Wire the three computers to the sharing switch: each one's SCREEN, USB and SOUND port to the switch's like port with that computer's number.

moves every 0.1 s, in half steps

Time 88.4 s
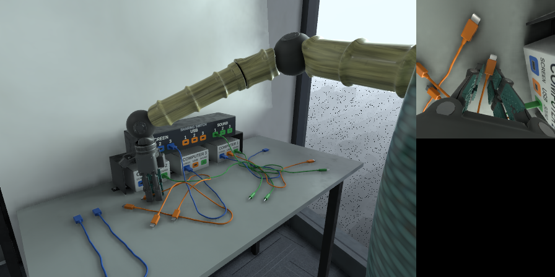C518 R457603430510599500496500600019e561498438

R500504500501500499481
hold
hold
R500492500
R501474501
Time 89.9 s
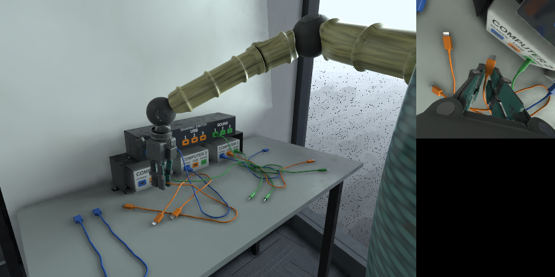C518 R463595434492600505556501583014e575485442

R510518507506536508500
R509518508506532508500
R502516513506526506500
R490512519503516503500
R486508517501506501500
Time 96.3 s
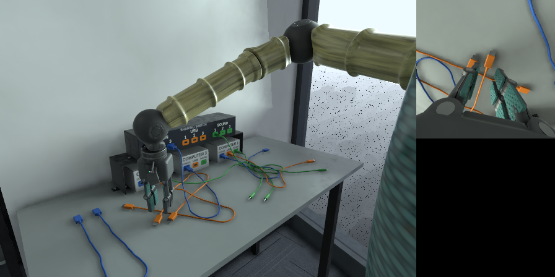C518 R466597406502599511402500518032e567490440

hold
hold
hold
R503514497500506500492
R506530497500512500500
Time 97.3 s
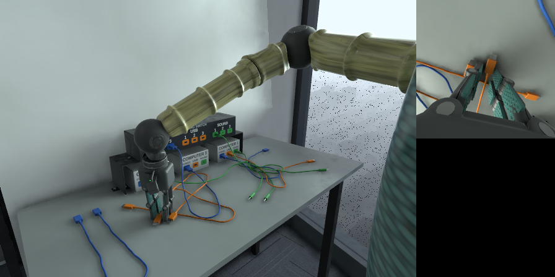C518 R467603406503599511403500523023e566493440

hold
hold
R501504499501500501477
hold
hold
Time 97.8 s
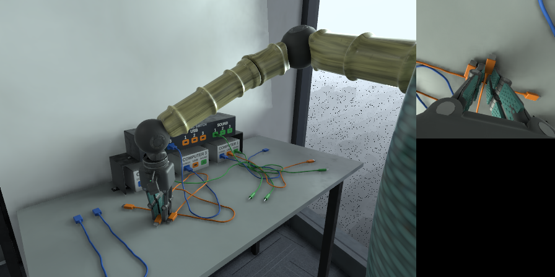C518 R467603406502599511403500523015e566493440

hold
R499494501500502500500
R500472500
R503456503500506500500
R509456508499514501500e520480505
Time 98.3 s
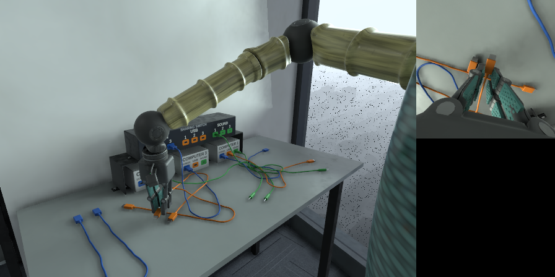C518 R468597406503599510404500527015e567489440

R516464515496528501500e528488511
R523468522493540502500e537486514
R529466528493548502500e546484516
R533464532494556503500e553482518
R533464535493558504500
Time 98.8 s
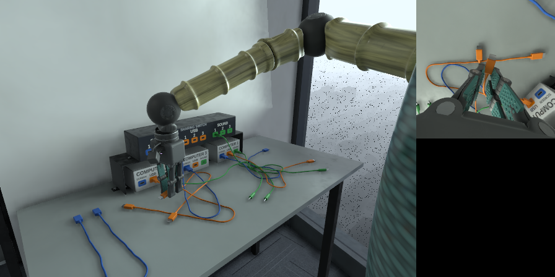C518 R475588413503600504424499565015e579485443

R533462535493560504500
R535466536494560506500e560478513
R536474543496558507500e561486515
R540484553496558507500e564490515
R541496562496560507500e567494514
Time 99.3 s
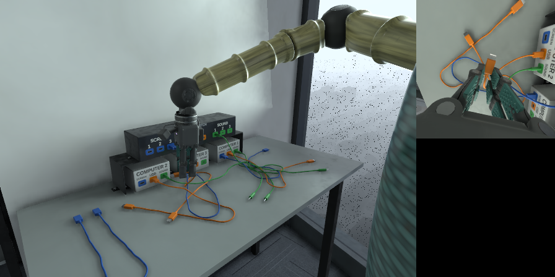C518 R485581426497600500472500596015e595480447

R542502566496560507500e565498513
R542504569499560507500e565496510
R545504569502558507500e562494507
R545504569502558507500e557494505
R541508570502558507500e550496503
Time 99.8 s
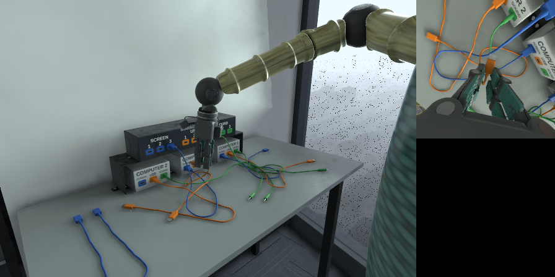C518 R497582445490599503528500596015e613479450

R535516567502558507500e541502504
R525530563503554506500
R512548559503548506500
R499560555504542504500e486524506
R492564551504536504500e477528506
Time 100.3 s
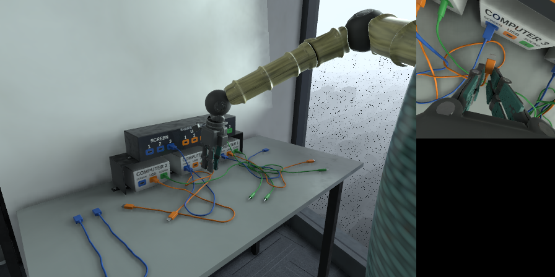C518 R502594462488599511569500573015e617482451

R488554544504528504500e473528505
R484532537504516501500e475524503
R483516526503508500500e479516502
Re489504500
hold
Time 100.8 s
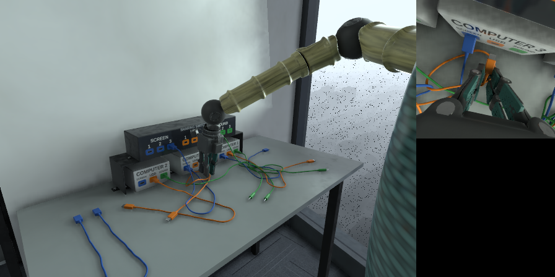C518 R499601469489598514577500564015e611487452

hold
hold
hold
hold
hold
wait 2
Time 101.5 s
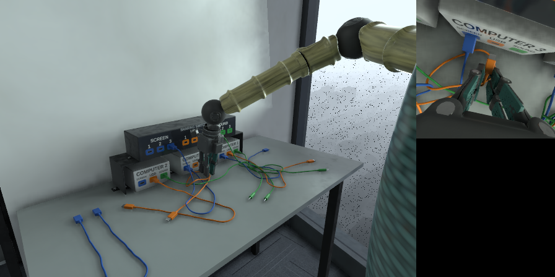C518 R499601469489598514577500564015e611487452

R489502509500498500500
R482502516500496500500
R482502516
R487500513
R490498510
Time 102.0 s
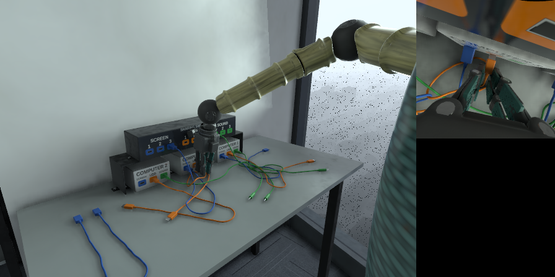C518 R495601472488598514575500566015e608489452

R492500509
hold
R494500506
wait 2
R493490507
R490482510
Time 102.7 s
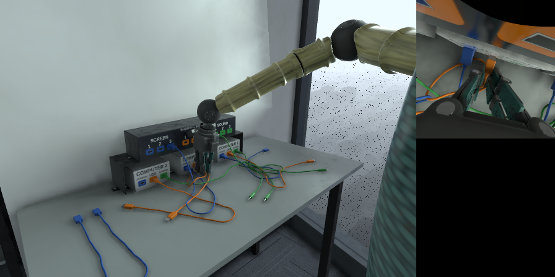C518 R495601473489599513576500566015e607489452

R485482519e497502500
R479484524
R481490523
R483494517
R489494511
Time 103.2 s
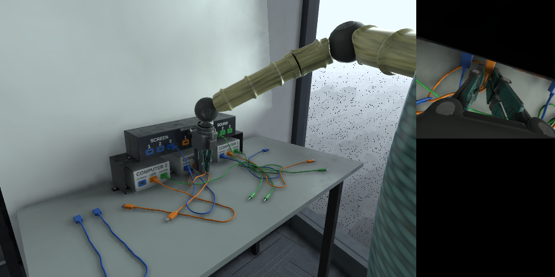C518 R494600474491599512576499565015e606490452

R494494506
R496492504
hold
hold
R496492501504500504517
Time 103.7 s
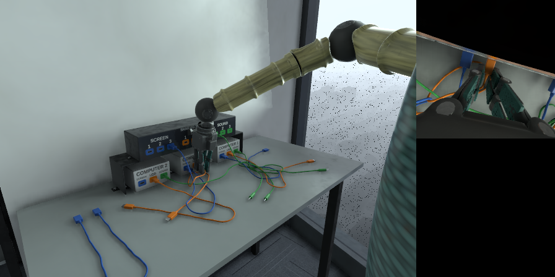C518 R494600474490599512576499565015e606489452

R497490500
R507478493
R514460488e527478498
R524434487499506501500e540466497
R534414491497514500500e547452492
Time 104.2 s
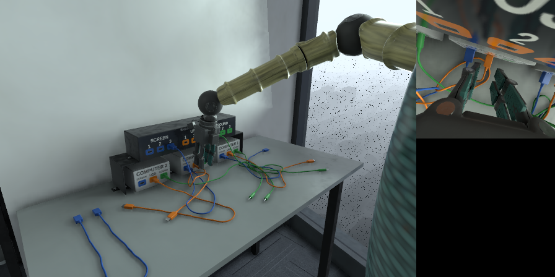C518 R497591472488598514577500564032e612484451

R545400496499522499500e551442488
R557398499497530497500e558438483
R569406503494538497500e566446483
R582424504494546497500e572456483
R596454504494552497500e576468485
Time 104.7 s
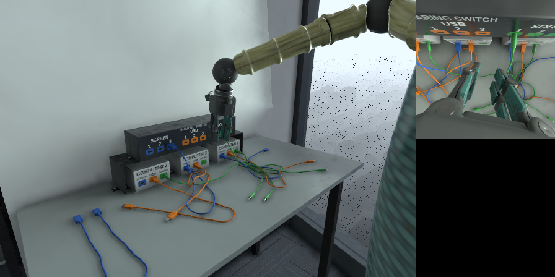C518 R513566472494599514593501537032e629469447

R603480503494556497500e579478485
R606494505493558499500e580488486
R608500507493560499500e582494485
R609506505493560499500e582500485
R608512504493560499500e583506483
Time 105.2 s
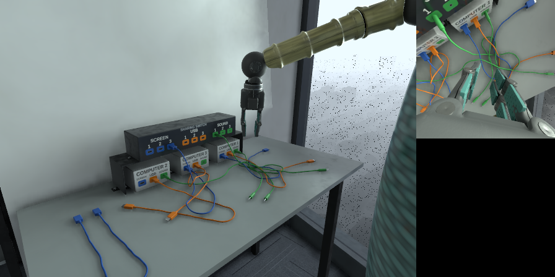C518 R542564473501599511599501484032e652466442

R608522504494560500500e585514482
R608536504494560500500e585524482
R608546504493558502500e585532482
R606552505494558503500e585536479
R605556504496558501500e584540476
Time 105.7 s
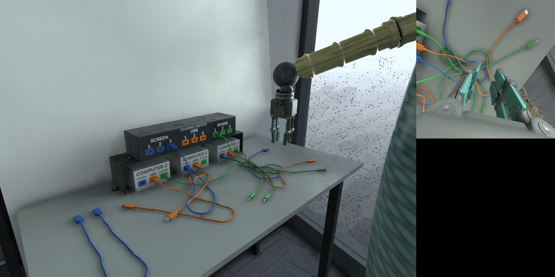C518 R572574474503600504574501433032e677473436

R605556504496558501500e586546472
R603556505497558503500e583550469
R599558504497556503500e584552465
R588558504497548503500
R572556503497540503500
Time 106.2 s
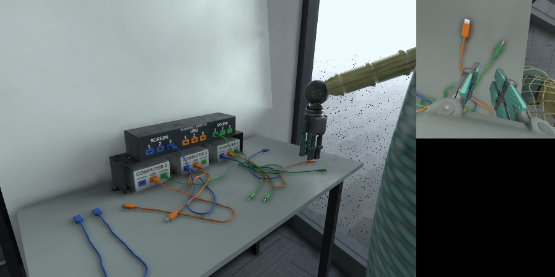C518 R599590475501600500531500405032e699487427

R551546502499530501500
R531534499500518500500
R514516500501508499500
R504504499
hold
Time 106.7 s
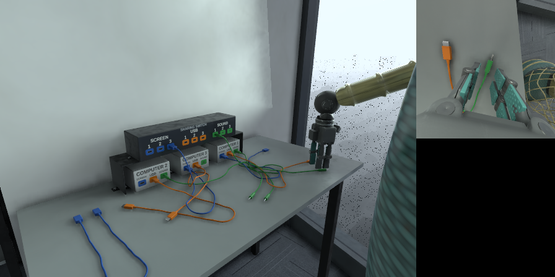C518 R607598476500600500515500401032e705492424

R499498499500500500500
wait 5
R499498499
hold
hold
hold
R499514499500502500493
R499530499500504500500
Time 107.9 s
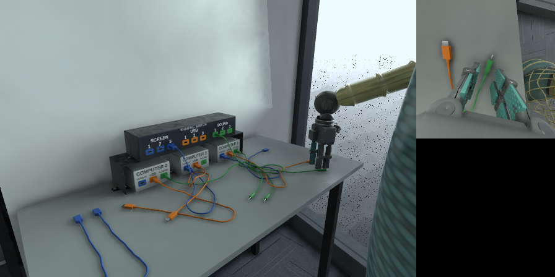C518 R607599476500600500514500401027e704492425

R499532499
R499526499e499510504
R499514499e500510503
Re499502501
R500506500501500501500
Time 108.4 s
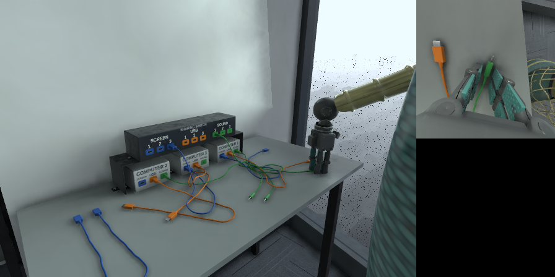C518 R607604475500600499513499401025e703493426

hold
hold
R500506500501500501475
hold
hold
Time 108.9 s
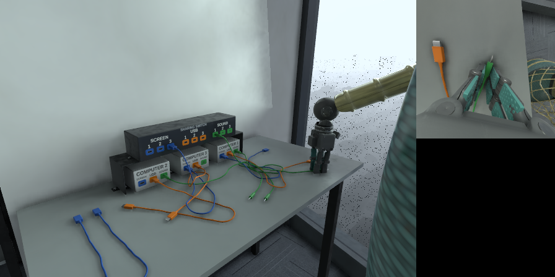C518 R607604475500600500513500401010e703493426

hold
R499502501
R499484501
R496464501500496500500
R484450502500488500500
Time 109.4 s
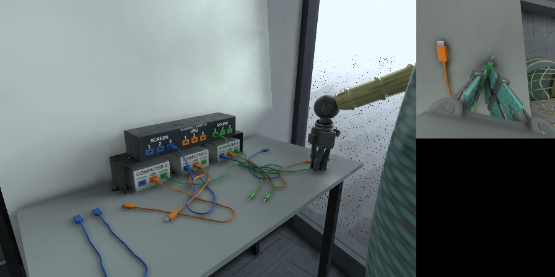C518 R607601476500600500514500401009e704492425

R469448503501478499500
R452452506500464497500e464472520
R438456510499454499500
R431460511500448500500
R425460511501442501500
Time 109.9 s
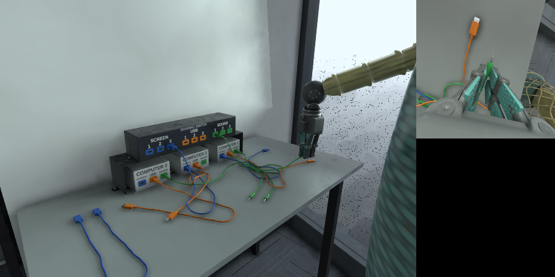C518 R594588478500600500548500412009e694484430

R424460513500440500500e438472529
R425464511500442500500e441478526
R424468513501442501500e440480525
R424466513503442500500e438480524
R425464511501442499500e437482522
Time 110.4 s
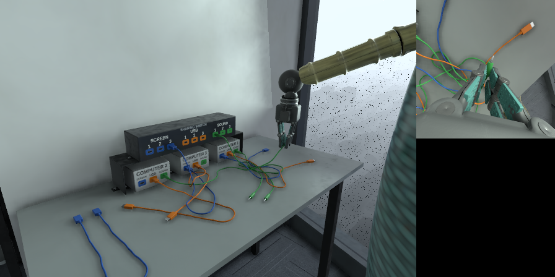C518 R573578482500600500588500452009e676477438

R425464511500442500500e438486521
R425464511500442500500e439488519
R425464514501442501500e439488517
R425466511501442501500e438490515
R425466511501442499500e438494515
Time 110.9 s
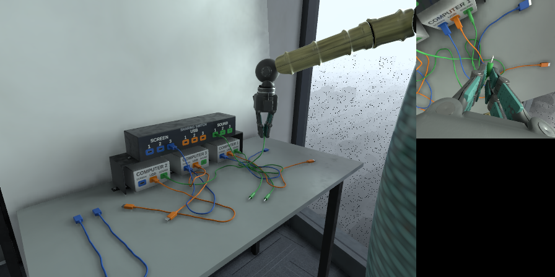C518 R552569486500600500600500506009e659473443

R431470511501444499500e439496514
R437478511501450501500e446500512
R449484509501460501500e458502509
R462492505500470500500e465504508
R466502503500474500500e470508508
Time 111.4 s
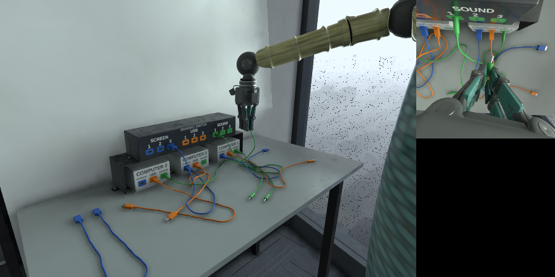C518 R537563489500600500588500547009e645473447

R466510506501474501500
R468528508501476501500
R469542509500480500500
R471538513500486500500
R475526517
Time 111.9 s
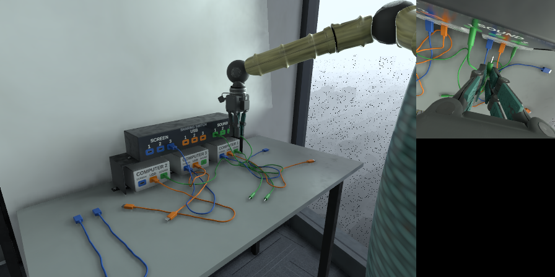C518 R528571492500600499577500564009e635478449

R486510512501498501500e486516506
hold
hold
hold
hold
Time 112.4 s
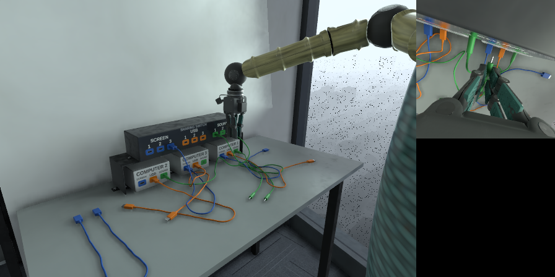C518 R526572493500600500576500565009e633480450

hold
hold
hold
hold
R492498509
R485496519500498500500
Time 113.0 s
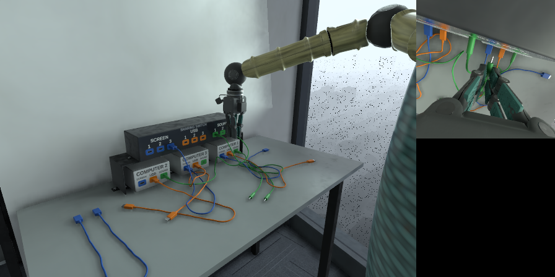C518 R526572494499600500576500565009e632480450

R483498517
R487500513
R492498511
R493498507
R494498506
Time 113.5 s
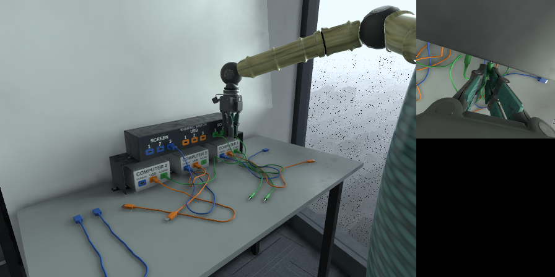C518 R523572497500600499576501566009e628480451

R494498506
hold
hold
R494500506
R489502511
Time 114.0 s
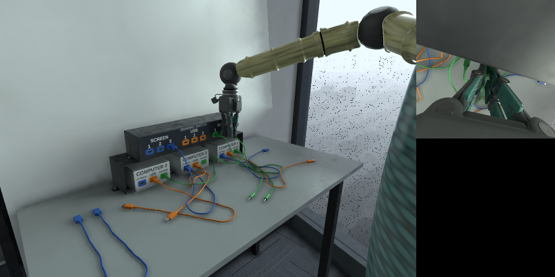C518 R522572499500600499575501566009e627481451

R485500516
R485500519
R489500514
R490500513
R494500509e504504501
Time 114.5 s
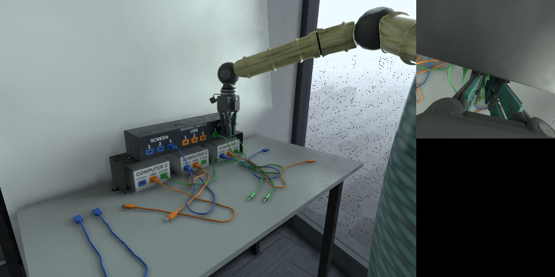C518 R521572500501600498576501565009e624481451

R497500506
R499500504
hold
R497500503
hold
hold
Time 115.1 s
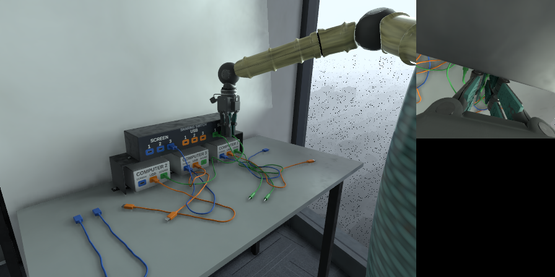C518 R521572500500600499576500565009e625481451

R499500501501500501522
R500496500
R504480493
R511460486
R512456479501496499500
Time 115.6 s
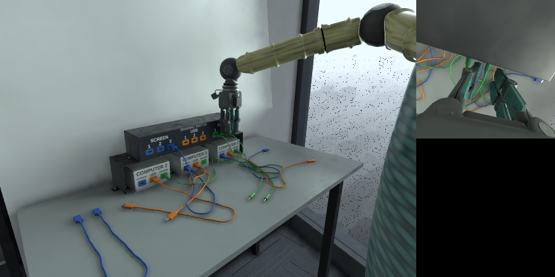C518 R522567498500600500575500566032e628479450

R511466474501488499500e524486495
R508480472500480500500
R511492466500472500500
R512498453500460500500
R515498439500448500500e534500497
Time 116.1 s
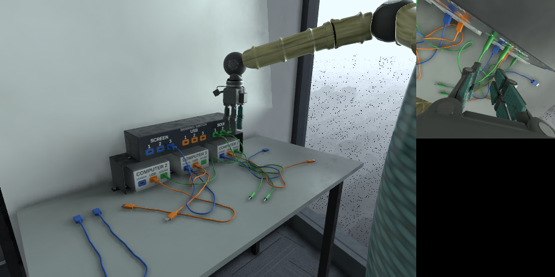C518 R525563488499600501554500584032e635475449

R516498432500442500500e540504497
R517498430500440500500e537504497
R519500429500440500500e537502497
R517500428500440500500e534504497
R517500428500440500500e531506497
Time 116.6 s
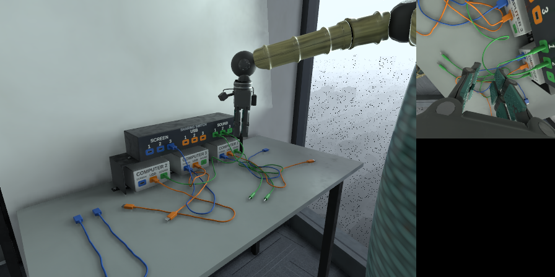C518 R530563468499600501499499600032e645476448

R516504429500440500500e528506497
R517516433500442500500e524510498
R516534435499444499500e517518503
R513554440499448499500e511526505
R513568446497452500500e504530507
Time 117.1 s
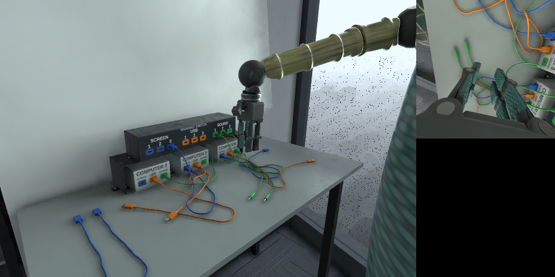C518 R535573450499600499448500586032e651480448

R513576449499458501500e503534508
R512576450500460500500e499534510
R512578453500460500500e493536510
R509574456500462500500e493536510
R508560463500470500500e493526507
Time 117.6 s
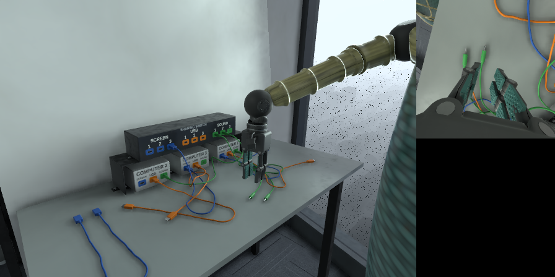C518 R538593438499600498420500560032e650490450

R505542474499480501500
R503520486499488501500
R501506496500496500500
hold
hold
hold
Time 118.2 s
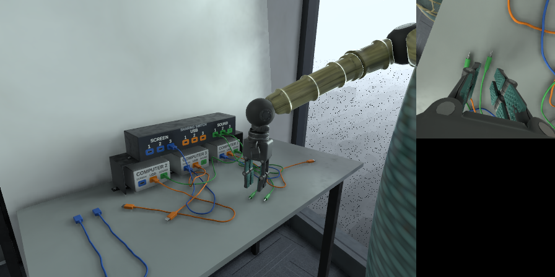C518 R539597435498600498416500554032e649492451

R503514500500500500493
R504528501
R504532501
R500526500e496518504
R500516497
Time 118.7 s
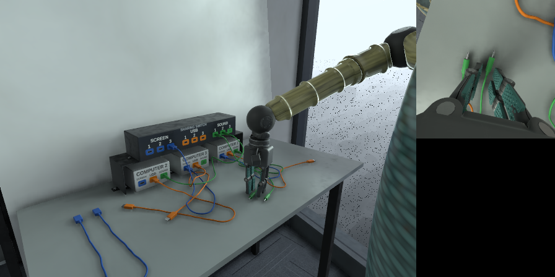C518 R539604435499600498416500554025e648495451

hold
hold
hold
hold
R500504500499500501475
hold
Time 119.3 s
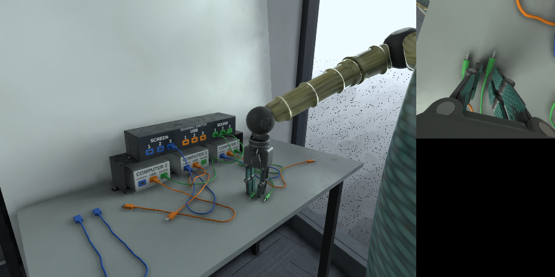C518 R540604435499600498416500554024e648495452

hold
hold
hold
hold
R497492500
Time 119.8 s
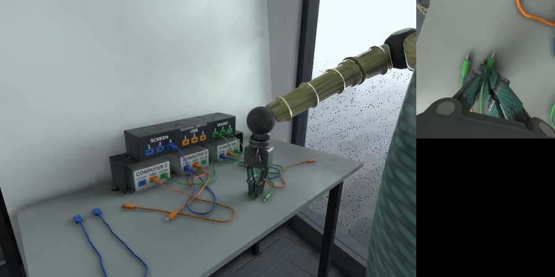C518 R540604435499600497416500554010e649495452

R497472500
R496460501500506500500
R493462502499514499500
R489476506497526500500e501494499
R483486509497538503500e497502500
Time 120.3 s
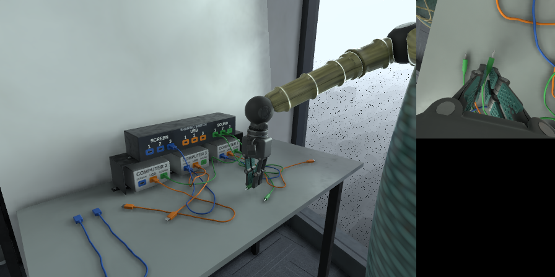C518 R538596436498600497425501566010e649491451

R479490510497550503500e493500502
R473488513497558503500e487496502
R472488515499560504500e486494500
R472488515497560506500e489494500
R473488513497562506500e486492500
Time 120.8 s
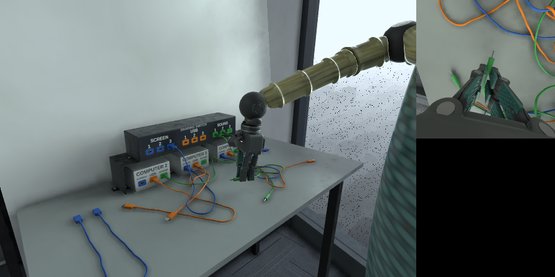C518 R531593440492600497472500596010e646490451

R473490513499562504500e484494502
R472492515499562504500e482496502
R471494519500562506500e479496502
R469498526501562504500e473494502
R465504530501560504500e469498503
